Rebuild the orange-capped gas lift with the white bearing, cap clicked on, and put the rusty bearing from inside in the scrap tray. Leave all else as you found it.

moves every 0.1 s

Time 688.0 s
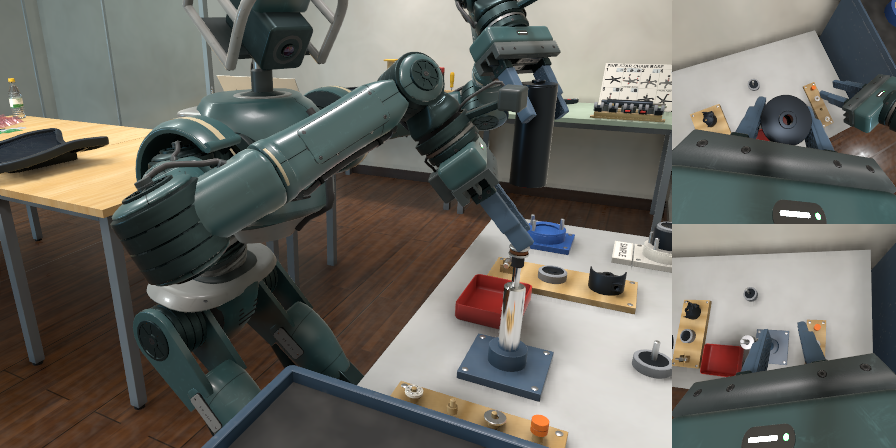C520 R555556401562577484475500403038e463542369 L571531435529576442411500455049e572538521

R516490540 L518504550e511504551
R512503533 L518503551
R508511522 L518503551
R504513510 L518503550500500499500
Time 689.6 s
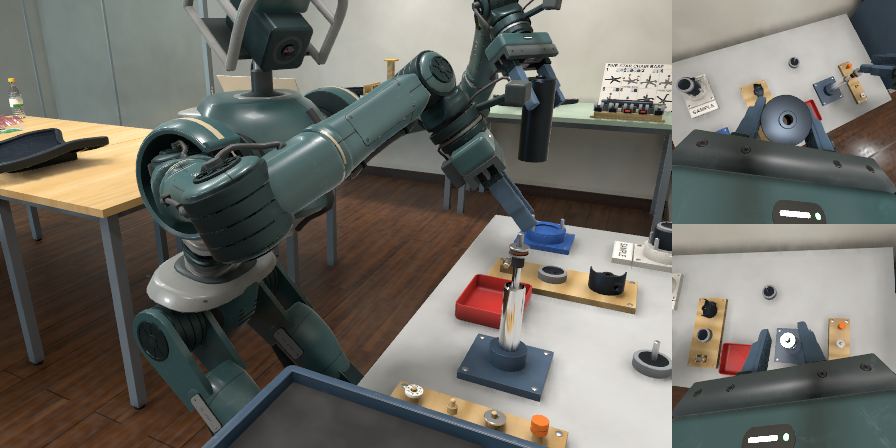C520 R561559415562577483475500403038e476540374 L588534481529576442410500455049e574545565

R500505500
R499510500
R499514499
R500514499
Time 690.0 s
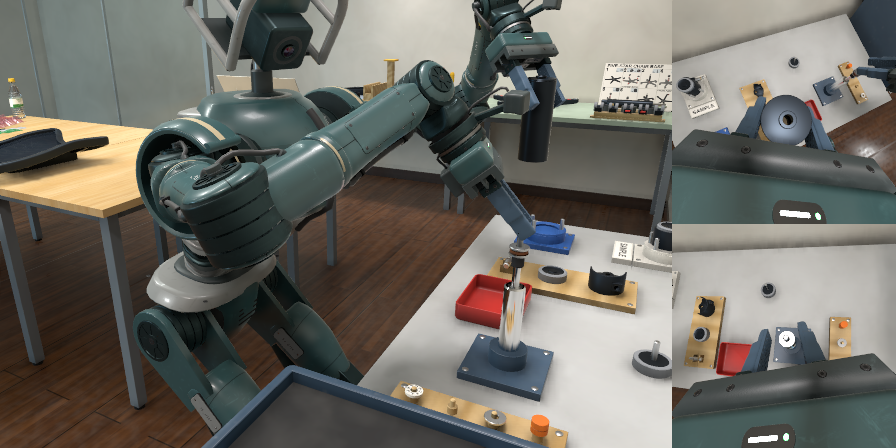C520 R560562415562577483475499403038e475542373 L588533481529576442410500456049e574545565

R500514500
R500511501
hold
R499502500
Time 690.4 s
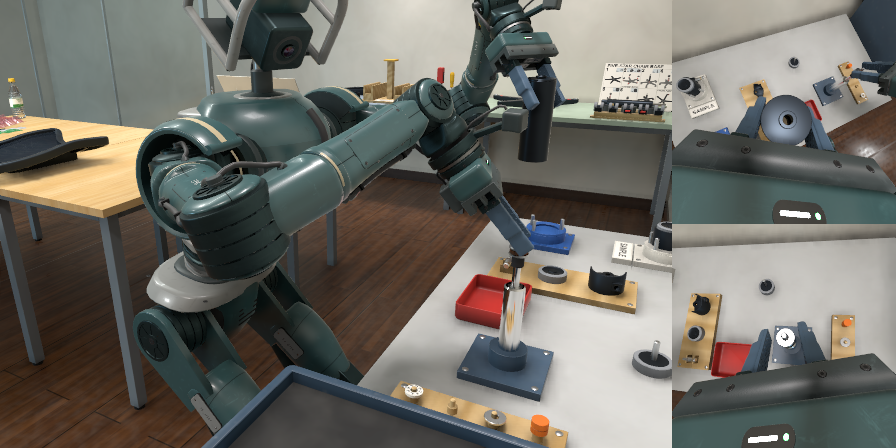C520 R561567415562577483475500403038e475545373 L588534481529576442410500455049e574545565

hold
R500500500
R500500500500500500484
hold
R500500500
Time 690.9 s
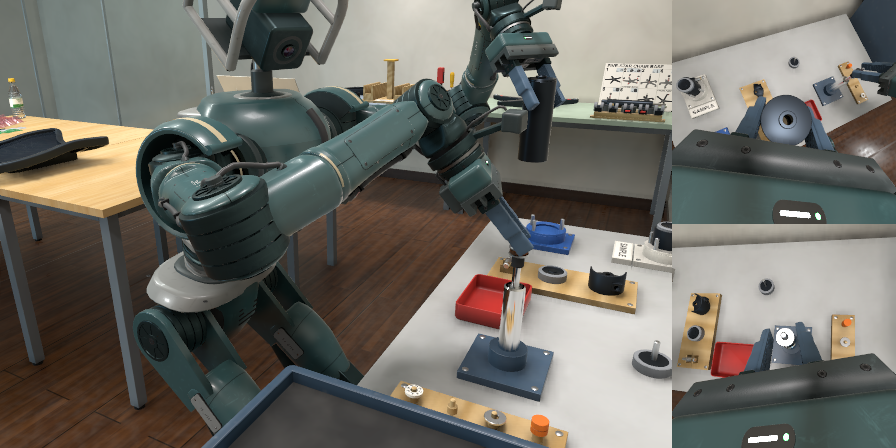C520 R560567415562577483475500403028e475545373 L588534481529576442410500456049e574545565

hold
R500499500
R500496500
R500492500
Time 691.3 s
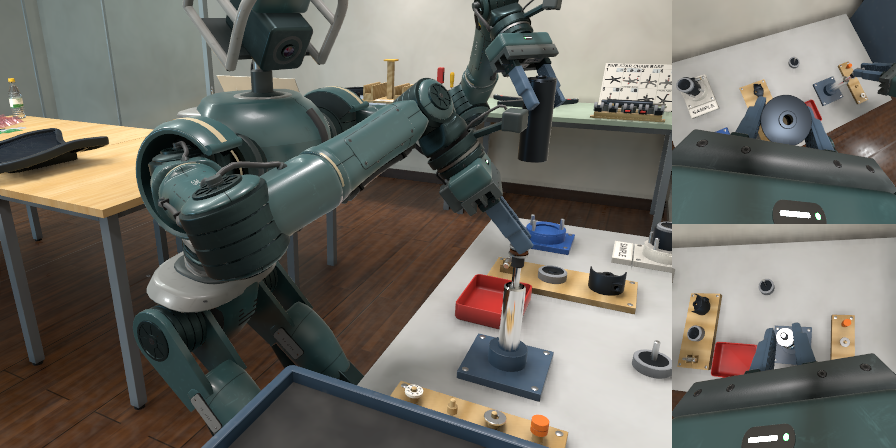C520 R560566415562577483475500403023e475544373 L588534481529576442410500456049e574545565

R500488500
R500486500
R500489500
hold
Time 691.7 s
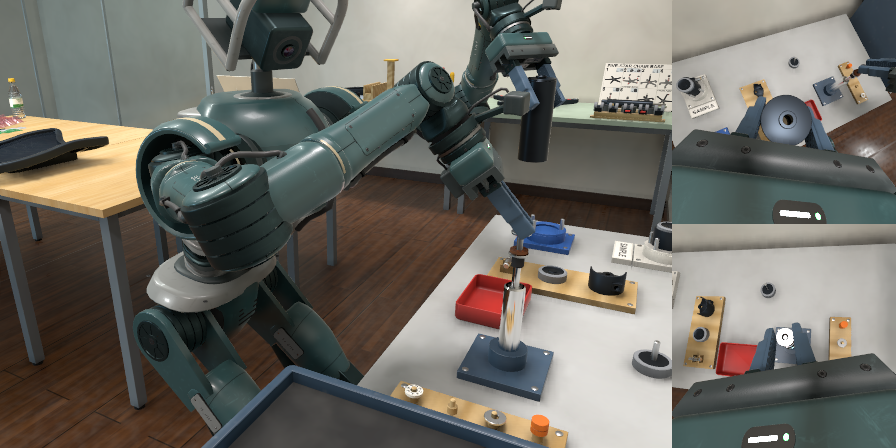C520 R560561415562577483475499403023e476542373 L588533481529576442410500455049e574545565

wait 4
R499501500
hold
hold
hold
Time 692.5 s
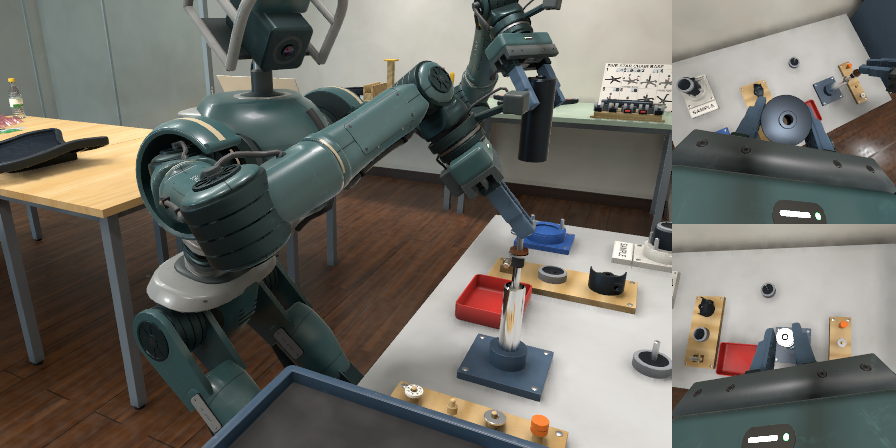C520 R560561415562577483475500403023e476542373 L588534481529576442410500455049e574545565

R500494500
R498489499
R491487497
R481491493
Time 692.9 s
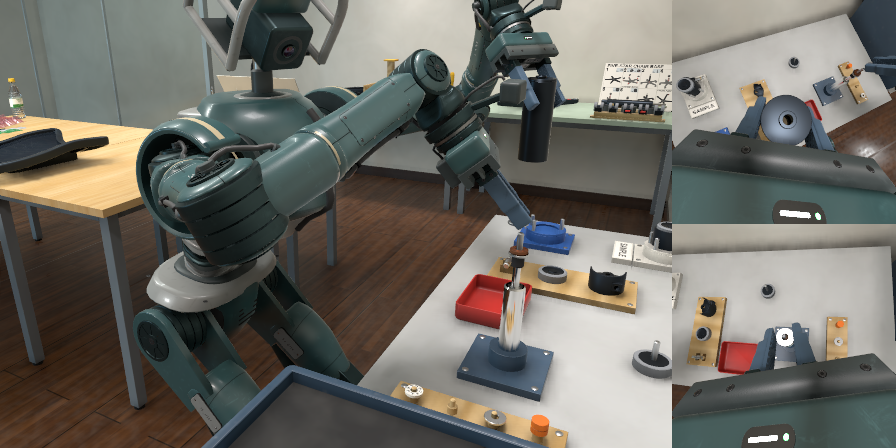C520 R558558414562577483475500403023e475541373 L588534481529576442410500456049e574545565

R471501487
R466512481e459509484
R467523475501500500500e452514485
R471529472
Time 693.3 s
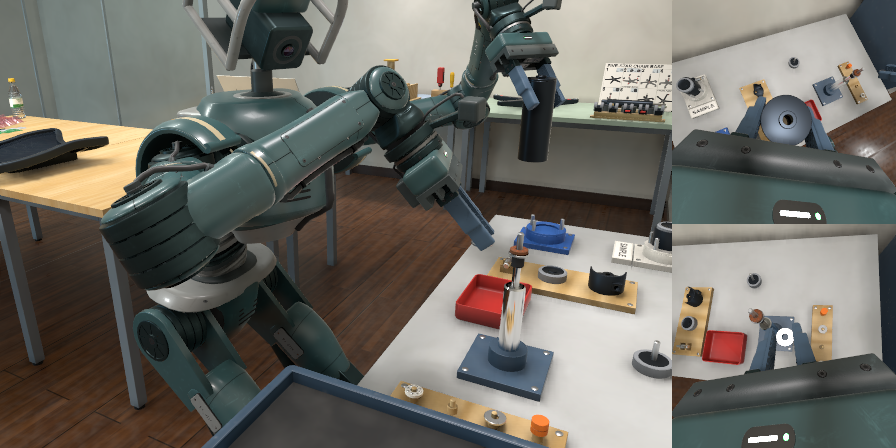C520 R544564406563576483474500403023e459544368 L588534481529576442410500456049e574545565

R477535471
R483537472
R488541473
R492543476
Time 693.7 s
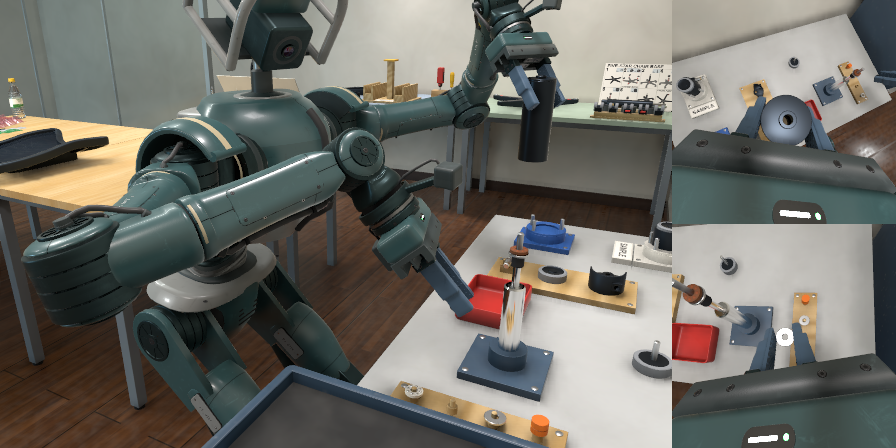C520 R538580394563576483474500403023e441552366 L588533481529576442410500456049e574545565

R495545480500499501500
R497544485
R498539491
R499532496
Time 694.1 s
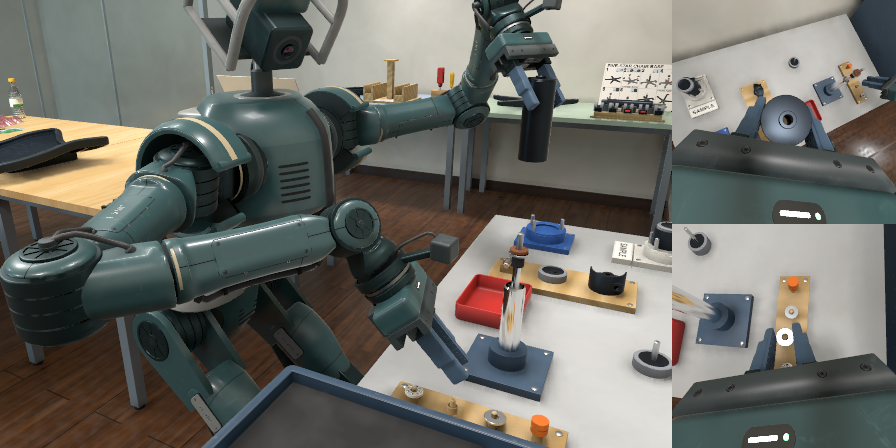C520 R537597388562577484475500403023e434558367 L588533481529576442410500455049e574545565

R500521498
R500513499
R500508500
R500506501
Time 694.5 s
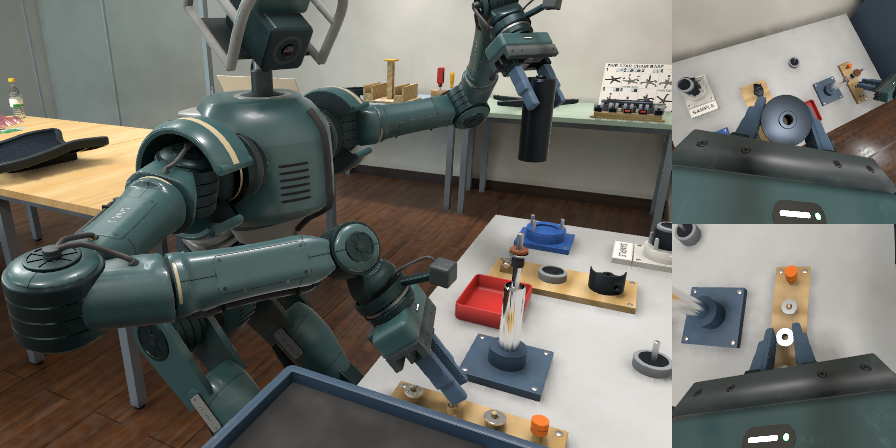C520 R537603388562577484475500403023e433560367 L588533481529576442410500455049e574545565

R500504500
hold
hold
hold
R499503500
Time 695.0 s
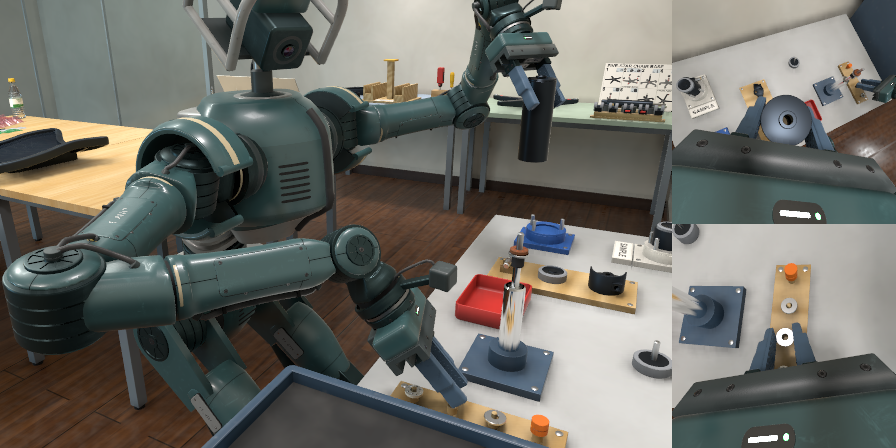C520 R537604388562577484475500403023e433560367 L588534481529576442410500456049e574545565

R499507500e500498500
R499509500
R500507500
R500505500
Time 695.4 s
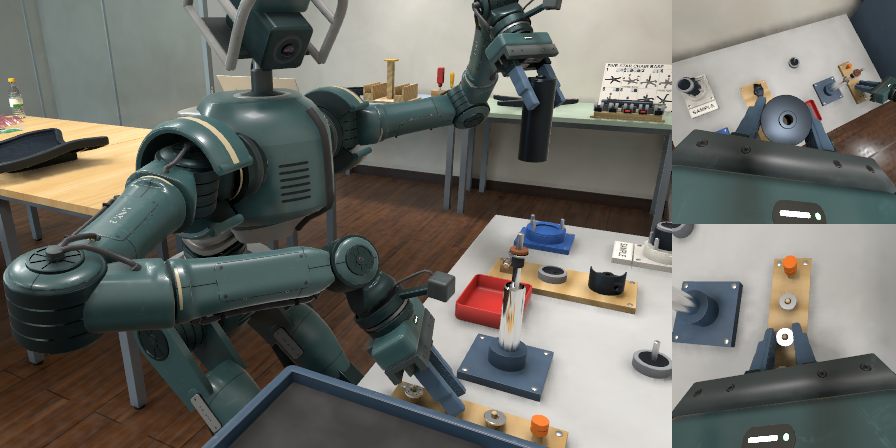C520 R536607388562577484475500403023e433560367 L588533481529576442410500456049e574545565

hold
hold
R500501500500500500512
hold
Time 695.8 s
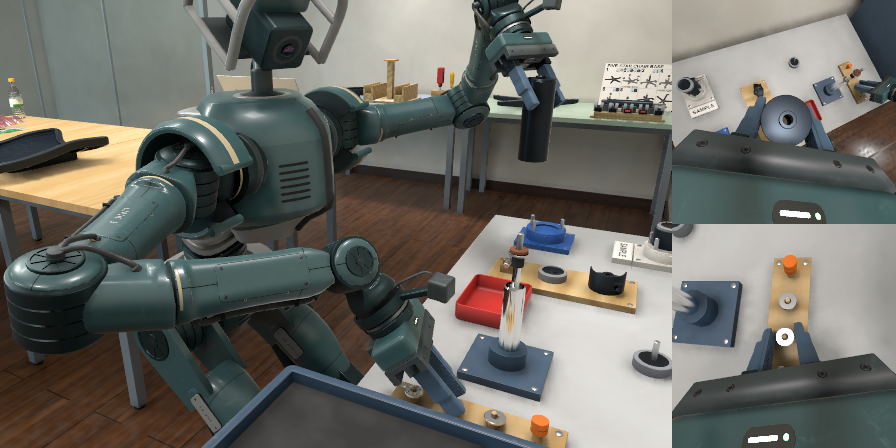C520 R536608388562577483475500403033e433560367 L588534481529576442410500455049e574545565

R500500500
hold
R500497500
R500494500
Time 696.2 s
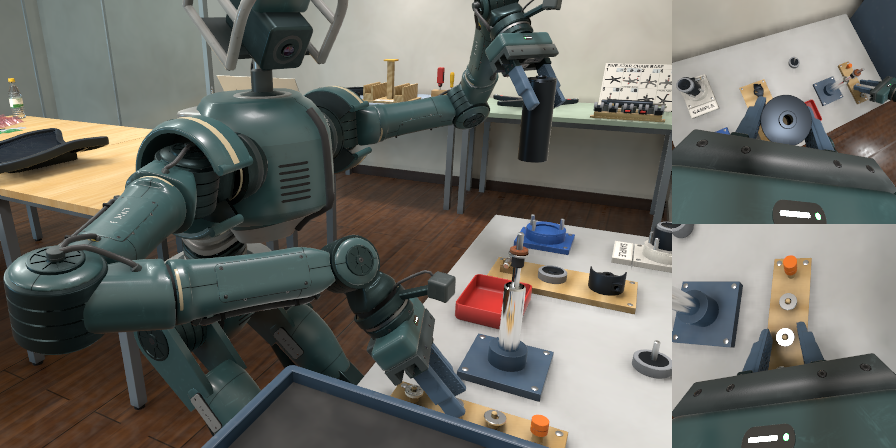C520 R536607388562577484475500403035e433560367 L588534481529576442410500455049e574545565

R500490500
R500486500
R500478501
R500467502
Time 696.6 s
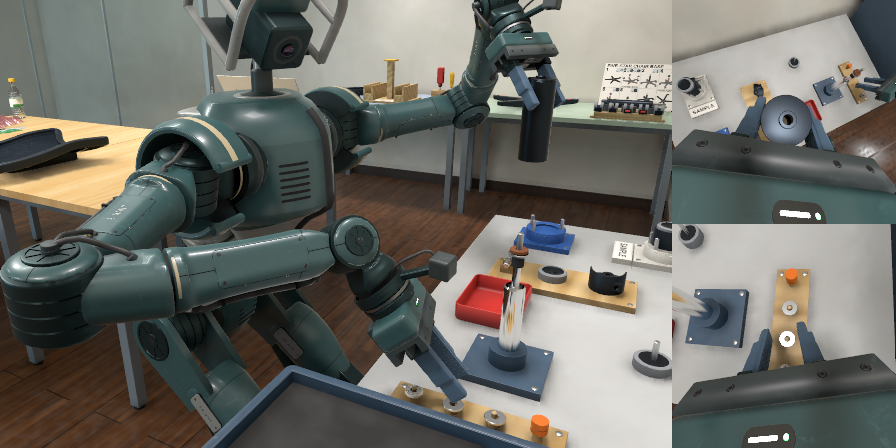C520 R536599388562577483475500403035e433558367 L588534481529576442410500455049e574545565

R501457506
R502452512
R504452518
R506455522e526484499 Le500499500
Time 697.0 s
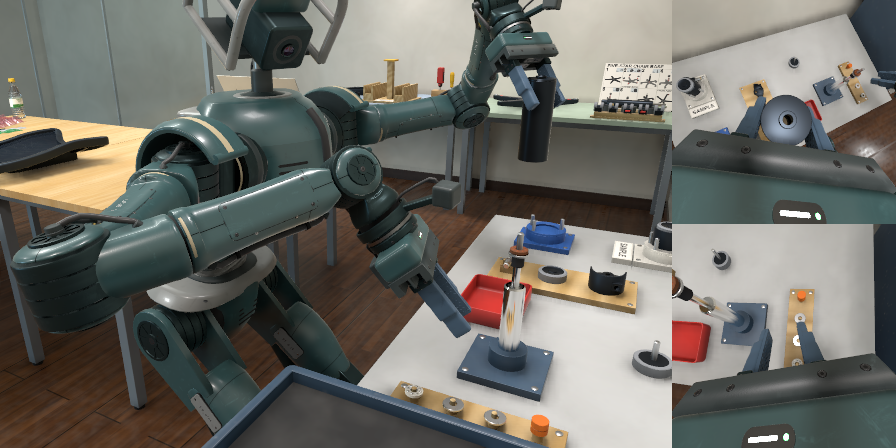C520 R537580394562577484475500403035e438554366 L588534481529576442410500455049e574545565

R510457525e533481500
R514459527500501500500
R520463529
R526467530
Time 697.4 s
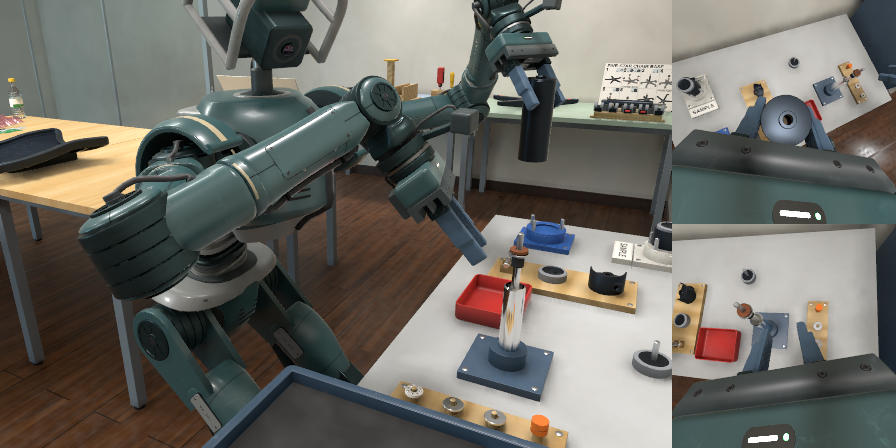C520 R544563406562577484475500403035e454546367 L588534481529576442410500455049e574545565

R530474527
R534481522499500499500
R532492517
R525503510
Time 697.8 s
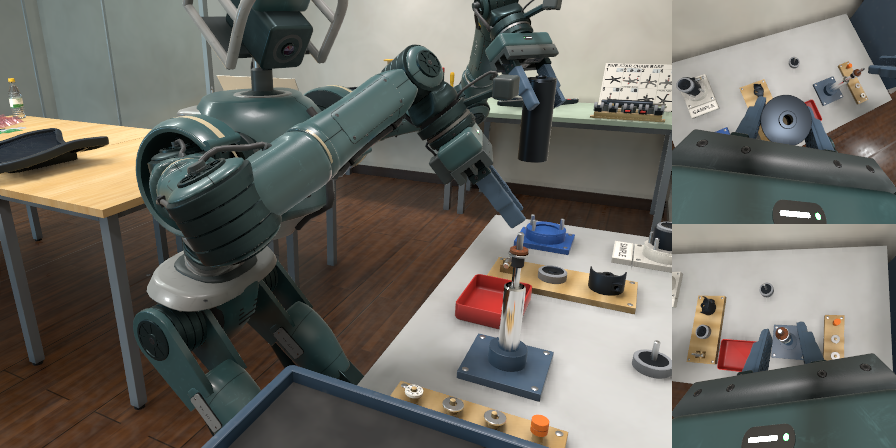C520 R558557414562577483475499403035e473541372 L588534481529576442410500455049e574545565

R515510504e509501504
R506513501
R501513500
R500514500
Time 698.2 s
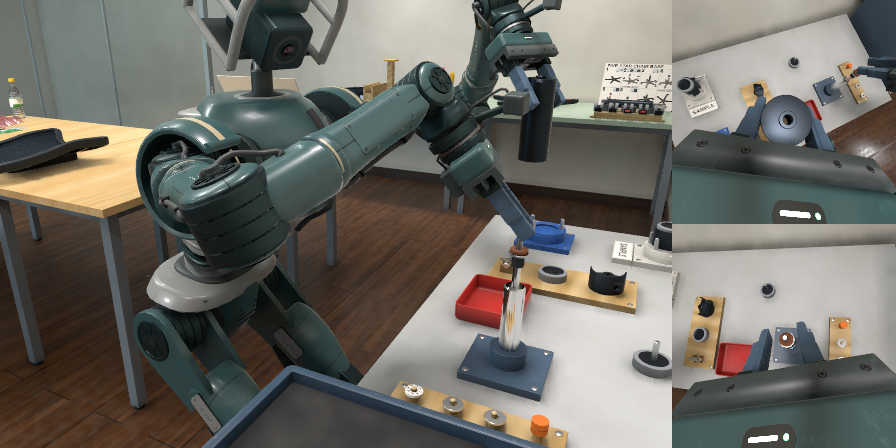C520 R560562415562576483475499403035e475542373 L588533481529576442410500456049e574545565

R500513500
R499512500
R499508500
R500504500
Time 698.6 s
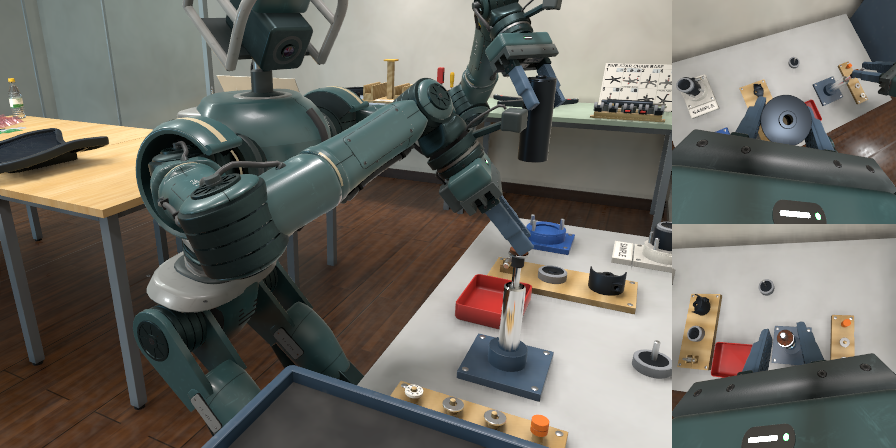C520 R560567415562576483475500403035e475544373 L588533481529576442410500456049e574545565

hold
R500500500
hold
R500500501500500500486
hold
R500500500
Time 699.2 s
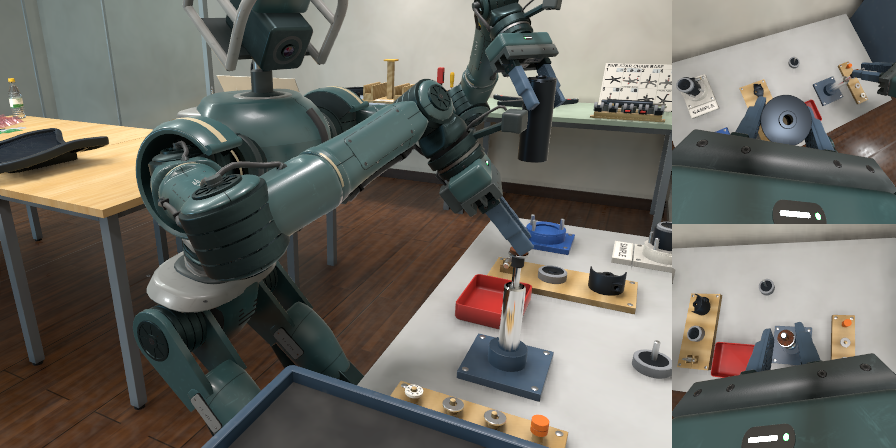C520 R561567415562576483475500403026e475545373 L588534481529576442410500455049e574545565

hold
hold
R500502500
R500503500
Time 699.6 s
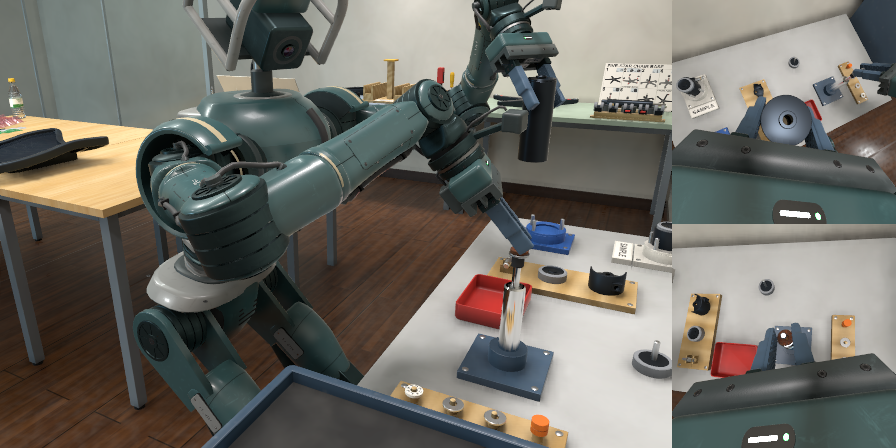C520 R561567415562576483474500403021e475545373 L588534481529576442410500455049e574545565

R499504500
R499504500
hold
hold
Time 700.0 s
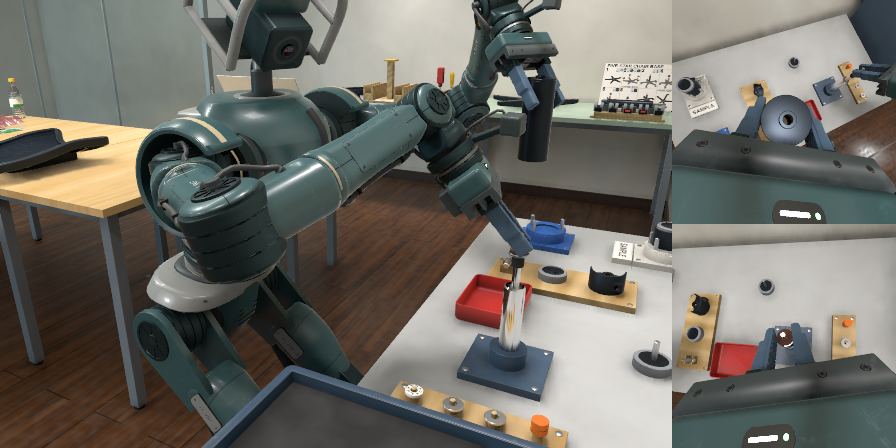C520 R560568415563576483474500403021e475545372 L588533481529576442410500456049e574545565

R500503500500500501496
hold
R500503500500500501495
hold
R500501500
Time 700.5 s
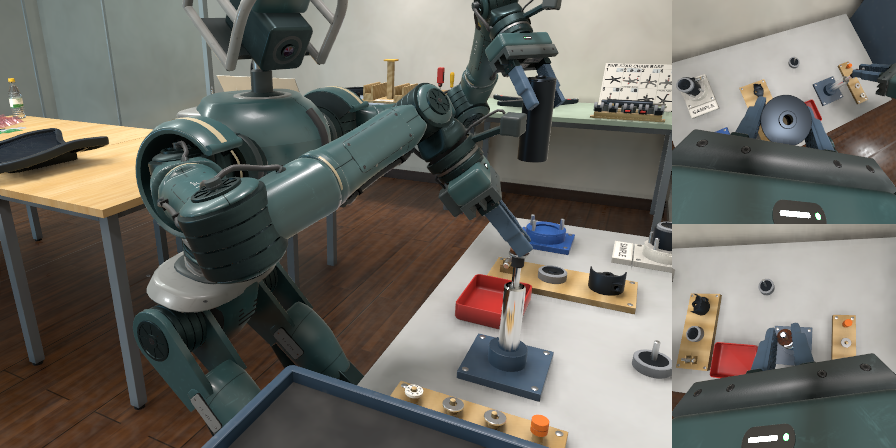C520 R561568415563576483474500403021e475545372 L588533481529576442410500455049e574545565

R500495500
R500486500
R500476500
R501472501
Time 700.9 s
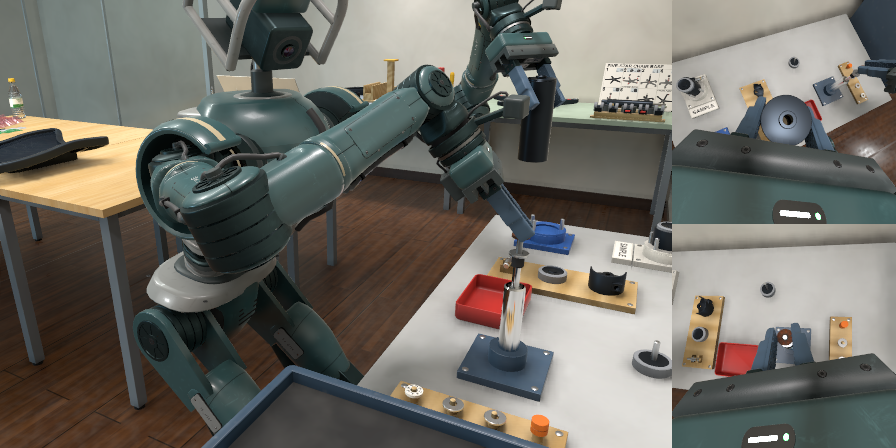C520 R560561415562576483475499403021e476543373 L588533481529576442410500455049e574545565

R507478507
R513488516
R518500528
R519509536e530495520
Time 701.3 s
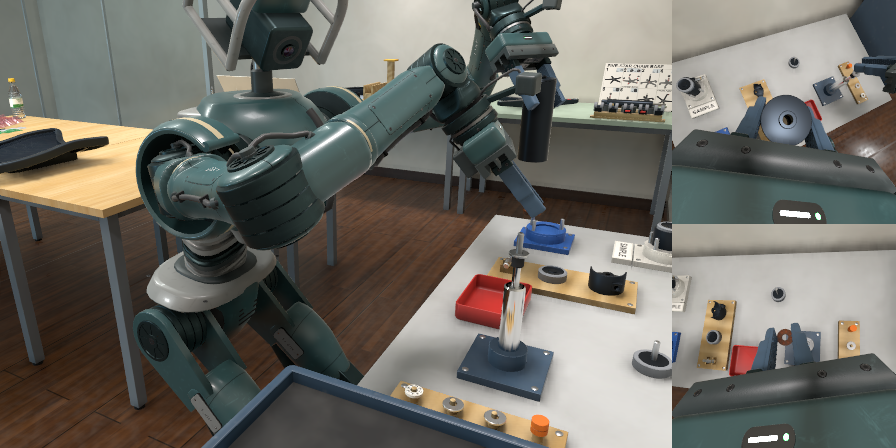C520 R566558423562577483475500403021e483539378 L588533481529576442410500455049e574545565

R517518540500500499500e530499521
R512524542e529503522
R506529541
R501534539
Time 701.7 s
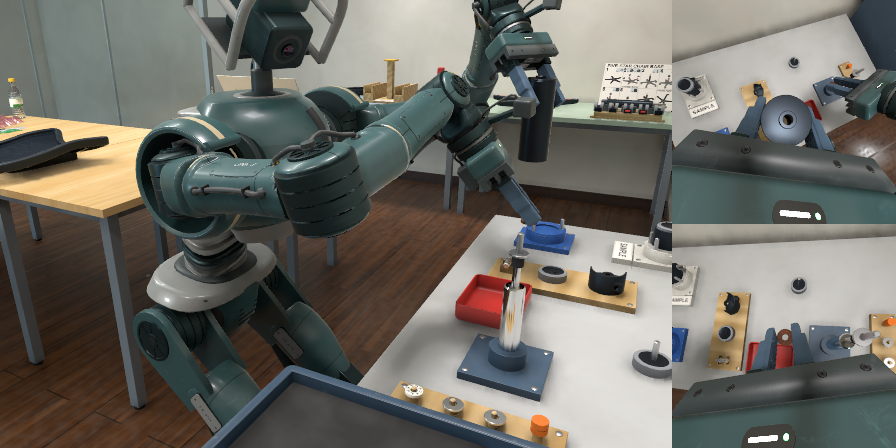C520 R571568441562576483474500403021e496540387 L588534481529576442410500455049e574545565

R497537535
R495540531
R494544525500499500500
R494545519
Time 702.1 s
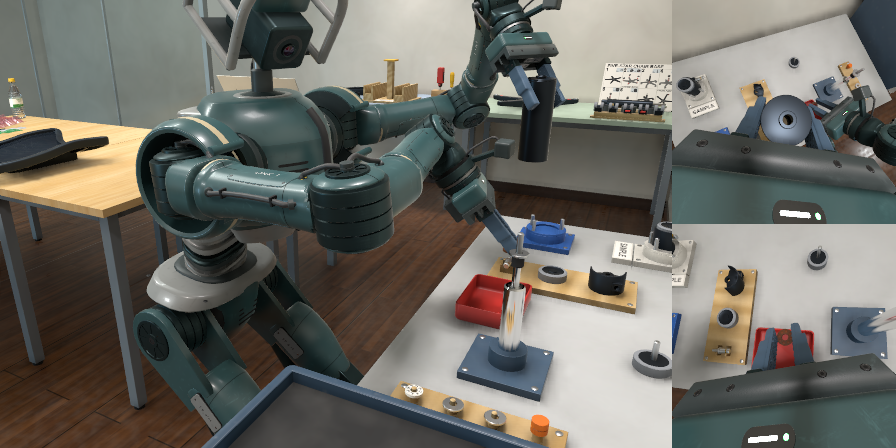C520 R570586453562576483475500403021e503547393 L588534481529576442410500455049e574545565

R495542512
R496536506
R498526502
R499516501
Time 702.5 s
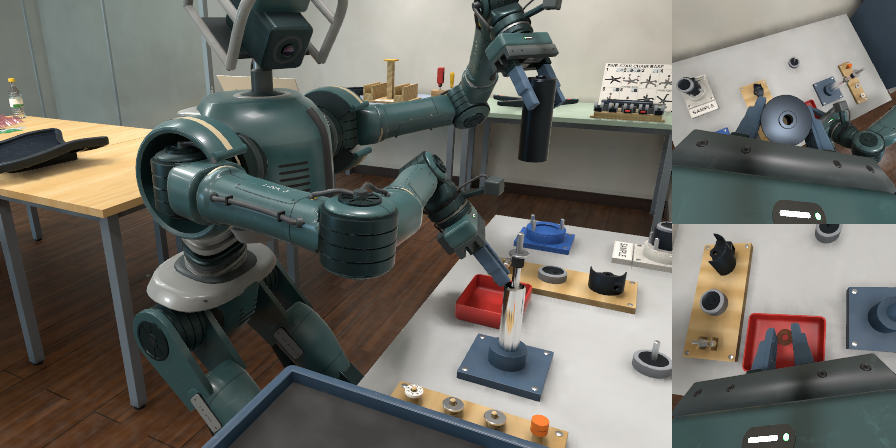C520 R569599455562576484475500403021e505556395 L588533481529576442410500456049e574545565

R500507500
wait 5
R500499500
hold
hold
